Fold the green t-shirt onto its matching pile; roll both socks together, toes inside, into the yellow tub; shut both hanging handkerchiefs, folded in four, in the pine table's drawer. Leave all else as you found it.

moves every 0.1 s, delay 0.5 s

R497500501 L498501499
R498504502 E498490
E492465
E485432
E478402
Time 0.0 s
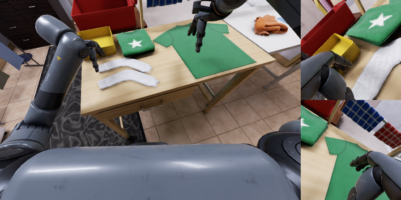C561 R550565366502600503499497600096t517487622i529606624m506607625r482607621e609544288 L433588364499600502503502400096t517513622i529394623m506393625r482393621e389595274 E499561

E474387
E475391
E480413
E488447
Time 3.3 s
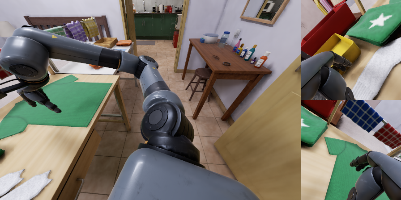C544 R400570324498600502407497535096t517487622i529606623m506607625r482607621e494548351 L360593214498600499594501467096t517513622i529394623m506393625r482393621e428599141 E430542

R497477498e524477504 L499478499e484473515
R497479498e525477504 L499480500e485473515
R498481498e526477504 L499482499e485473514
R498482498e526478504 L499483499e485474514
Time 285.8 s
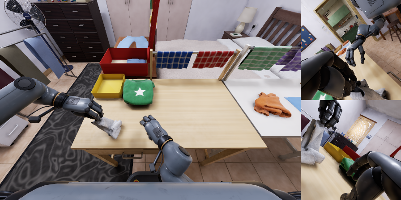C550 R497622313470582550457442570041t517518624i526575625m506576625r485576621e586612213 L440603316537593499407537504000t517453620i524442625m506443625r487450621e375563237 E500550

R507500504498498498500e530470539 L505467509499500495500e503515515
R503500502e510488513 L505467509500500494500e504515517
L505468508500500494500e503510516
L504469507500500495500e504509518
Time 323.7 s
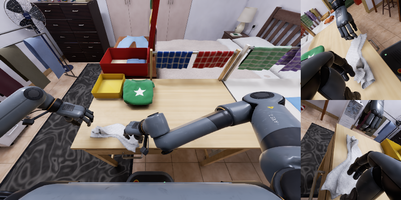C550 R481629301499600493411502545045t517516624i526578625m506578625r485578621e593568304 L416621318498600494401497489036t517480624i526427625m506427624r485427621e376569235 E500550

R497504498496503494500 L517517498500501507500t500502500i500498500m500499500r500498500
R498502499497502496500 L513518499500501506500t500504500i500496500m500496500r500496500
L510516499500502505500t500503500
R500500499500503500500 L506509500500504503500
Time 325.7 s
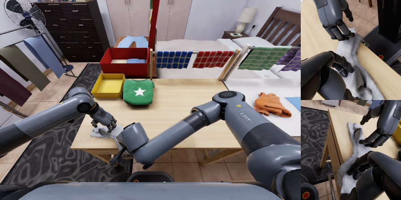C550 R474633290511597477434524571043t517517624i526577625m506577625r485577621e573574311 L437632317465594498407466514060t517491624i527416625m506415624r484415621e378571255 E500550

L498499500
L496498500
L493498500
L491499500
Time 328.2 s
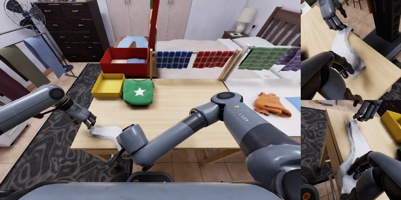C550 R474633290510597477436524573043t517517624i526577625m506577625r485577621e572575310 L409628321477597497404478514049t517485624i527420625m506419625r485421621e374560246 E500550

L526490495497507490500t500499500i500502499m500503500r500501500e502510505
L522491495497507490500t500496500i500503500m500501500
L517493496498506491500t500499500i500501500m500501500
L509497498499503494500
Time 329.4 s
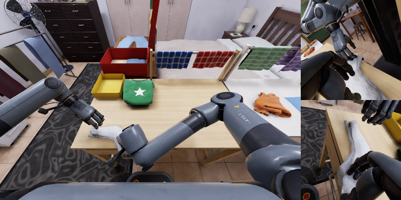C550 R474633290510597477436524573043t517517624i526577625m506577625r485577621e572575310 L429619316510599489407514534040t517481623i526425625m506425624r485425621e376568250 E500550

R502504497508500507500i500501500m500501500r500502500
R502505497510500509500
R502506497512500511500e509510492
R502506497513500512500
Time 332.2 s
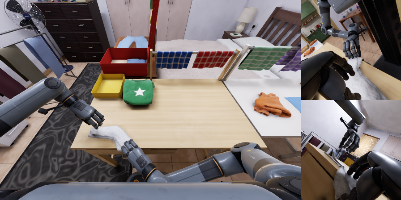C550 R474641290449569552456427553040t517520623i526576624m506578624r485575621e593605274 L428620316510599489407514534040t517481623i526425625m506425624r485425621e376568250 E500550

R499496501494501495500t499489504i500503502m500497501r500497500
R499496501493501494500t498487505i500503502m500497501r500496500
R499496501493501494500t500501500i500498500m500499500r500495500
R499495501492501493500t502518494i499490497m500496498r500495500
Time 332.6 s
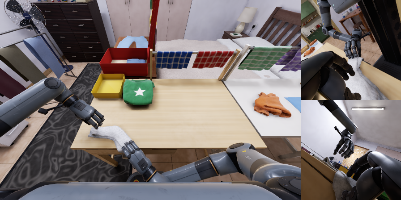C550 R473641290442554561466416542027t517528622i526570624m506574624r485571621e590607274 L428620316510599489407514534040t517481623i526425625m506425624r485425621e376568250 E500550

R499495501491501492500t503530488i499483494m500492497r500496500
R499497500493501494500t503526489i499485495
Rt502516494i499490497m500495499r500498500
Rt501509497i499492498m500497500r500498500
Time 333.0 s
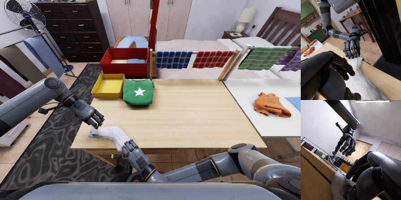C550 R472640291447563557461422549022t517528623i525566624m506568624r486567621e591607273 L428620316510599489407514534040t517481623i526425625m506425624r485425621e376568250 E500550

Rt501504499i499494498r500497500
Rt500501500i500495499m500498500r500497500
Rt500498501i500497499m500499500r500497500
Rt500496502i500499501
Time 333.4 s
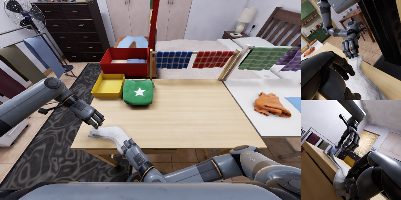C550 R472638291454574549454433559000t518544619i525559623m506563622r486562621e592607272 L428620316510599489407514534040t517481623i526425625m506425624r485425621e376568250 E500550

Rt500496502m500500501
Rt499493502i500502501m500501501
Rt499495501r500498500
Rt500497501i500501500m500499500
Rm500499500
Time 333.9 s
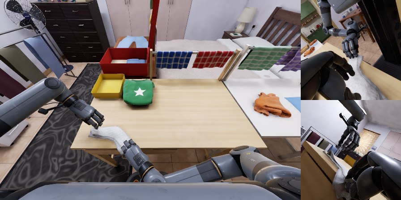C550 R472638291455574549454433559001t517542621i525558623m506562624r486558621e592607272 L428620316510599489407514534040t517481623i526425625m506425624r485425621e376568250 E500550

hold
hold
hold
L500501500
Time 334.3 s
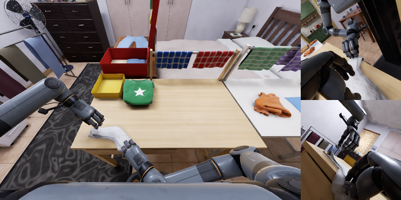C550 R472638291455574549454433559009t517536623i525560624m506563624r487557621e592607272 L428620316510599489407514534040t517481623i526425625m506425624r485425621e376568250 E500550

Re498494501 Le501497500
Re497489501 Le501493500
Re497487500 Le502491500
R500501500e497486499 Le502492500
Re497485498 Le502491500
Re497486498 Le502491500
R500500500e497488499 L500499500e502492500
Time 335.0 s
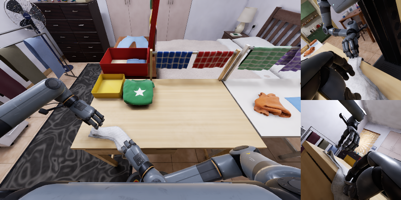C550 R472639291455574549454433559009t517535624i525560624m506562624r487556621e592607272 L428621316510599489407514534040t517481623i526425625m506425624r485425621e376568250 E500550

Re498492500 Le501494500
hold
hold
hold
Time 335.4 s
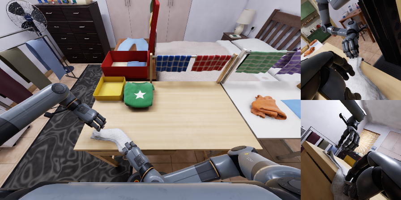C550 R472646291455574549454433559009t517535624i525560624m506562624r487556621e591608272 L428628316510599489407514534040t517481623i526425625m506425624r485425621e377572251 E500550

hold
R500497500498500499500
R499496501497500498500t500506498i500497499m500499499
R499496501496500497500t501516494i499491497m500496498
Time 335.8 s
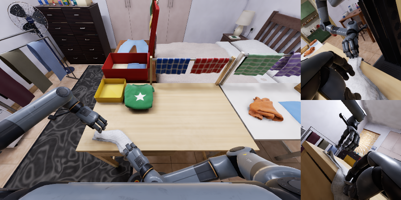C550 R472650291455574549454433559009t517535624i525560624m506562624r487556621e590609271 L428632316510599489407514534040t517481623i526425625m506425624r485425621e378573251 E500550

R499495501496500497500t503526489i499486494m500493497
Rt504527486i499485493m500492497
hold
Rt504525487i499484493
R500499500m500493497r500499500
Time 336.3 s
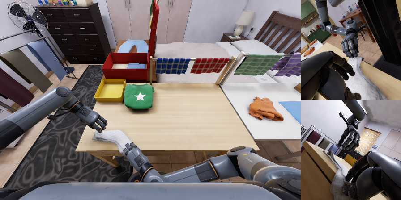C550 R472650291456576547453435560008t517536623i525559624m506562624r487555621e590608271 L428632316510599489407514534040t517481623i526425625m506425624r485425621e378573251 E500550

R500497501498500498500t504525487i499483493m500492497
R499494502496500497500
R498489502496499497500r500499500
R497486502496499496500t505526487m500492497
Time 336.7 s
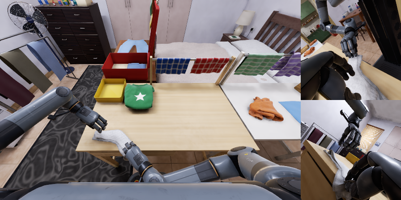C550 R472648291458579544452439563000t517543621i524557623m506559623r487555621e590608271 L428632316510599489407514534040t517481623i526425625m506425624r485425621e378573251 E500550

R496485502496499496500i499483493
R496485502495499496500i499482493e496497508
R496488502495500496500t505527486m500491496r500499500e495497508
R496492501496500497500i498481492
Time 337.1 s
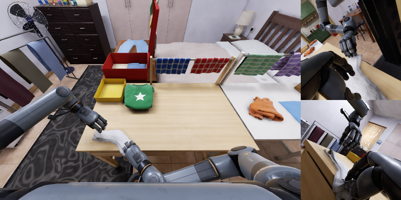C550 R472647292460582541450443565000t517543621i524556624m506559623r487555621e591608272 L428632316510599489407514534040t517481623i526425625m506425624r485425621e378573251 E500550

R496496499498500498500r500498500
R496500497499501498500t505528485
R496503494499502499500
R496504493499502499500
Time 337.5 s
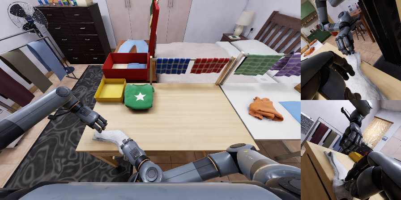C550 R470640293464587535446450568000t517543622i524556624m506558624r487554621e590607274 L428632316510599489407514534040t517481623i526425625m506425624r485425621e378573251 E500550

R497503494499501499500
R498502495498501499500
R499501497
hold
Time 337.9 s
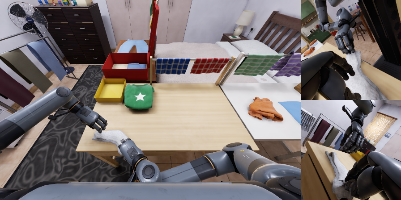C550 R469640292467589532445455570000t517543622i524556624m506558623r487552621e587608275 L428632316510599489407514534040t517481623i526425625m506425624r485425621e378573251 E500550

hold
hold
R501501501505499504500
R502501503509498507500
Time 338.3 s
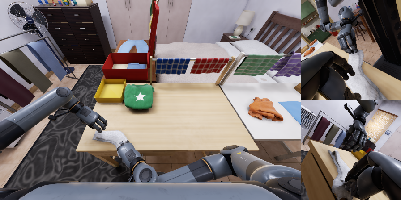C550 R468641289469590531446457572000t516543622i524556624m506558623r487552621e585610273 L428632316510599489407514534040t517481623i526425625m506425624r485425621e378573251 E500550

R503502504510498508500
R503502505509498509500
R504503505509498509500e508494505
R504502506510498508500
R503502506510498508500
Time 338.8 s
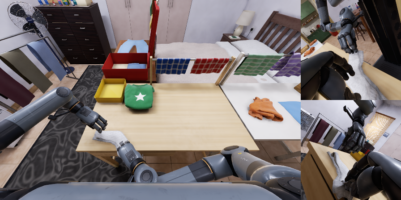C550 R468641290466587535447451569000t517543622i524556624m506558623r487552621e585610273 L428632316510599489407514534040t517481623i526425625m506425624r485425621e378573251 E500550

R503502505510498508500
R503502504510497508500m500491496
R502502503509497508500
R501501503505499505500t503520491i499486494m500493498r500502500
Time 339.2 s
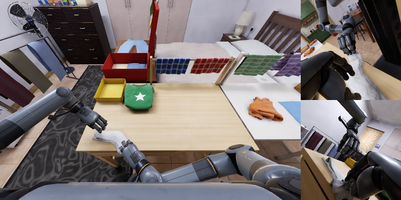C550 R469641292454576546452435560000t517543622i524556624m506558624r487552621e589608273 L428632316510599489407514534040t517481623i526425625m506425624r485425621e378573251 E500550

Rt501504498i500496498m500498499r500505500
R499498501t500493501i500502500m500501500r499507500
Rt500491502i500503500m500501500
Rt501489502i501506501m500504501r500505500
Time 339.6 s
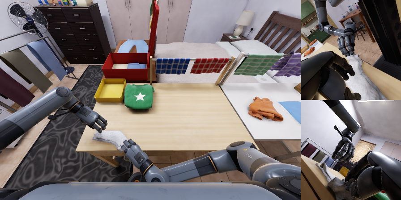C550 R470642295444562555459422547000t517543622i524556624m506558624r487552621e590606275 L428632316510599489407514534040t517481623i526425625m506425624r485425621e378573251 E500550

R499499501t500493501i500504500
Rt500498500i500502500m500502500
R500499500r500501500
hold
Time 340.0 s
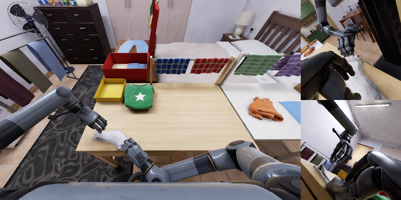C550 R470642295442559556461420545002t517539622i524557624m506558624r487557621e590606276 L428632316510599489407514534040t517481623i526425625m506425624r485425621e378573251 E500550

hold
hold
R501500498
R502499497
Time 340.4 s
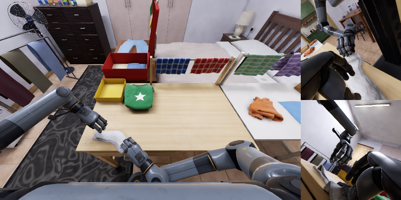C550 R469641295442559556461420545013t517532624i525561624m506562624r486561621e590606276 L428632316510599489407514534040t517481623i526425625m506425624r485425621e378573251 E500550

R503499495
R504499494
R504498494
R504498495
R504499495
R503500496
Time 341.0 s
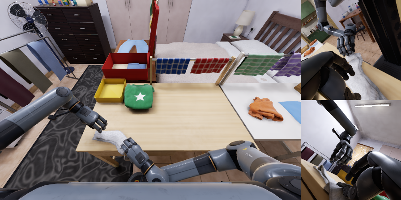C550 R470641295442559556461420545013t517532623i525561625m506561624r486561621e590606276 L428632316510599489407514534040t517481623i526425625m506425624r485425621e378573251 E500550

hold
hold
hold
Rr500499500
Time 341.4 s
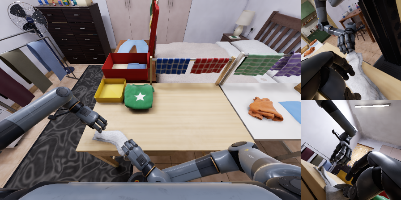C550 R472640292442559556461420545013t517532623i525561625m506561624r486561621e592605275 L428632316510599489407514534040t517481623i526425625m506425624r485425621e378573251 E500550

R500500499t500501500r500495500
R501501499t501508498i500496499m500498499
R501502499t500502500i500498500m500498500r500498500
R501503499t500503500i500496500m500496500r500495500
Ri500497501m500496501r500495500
Rt500503500i500496500m500496500r501494500
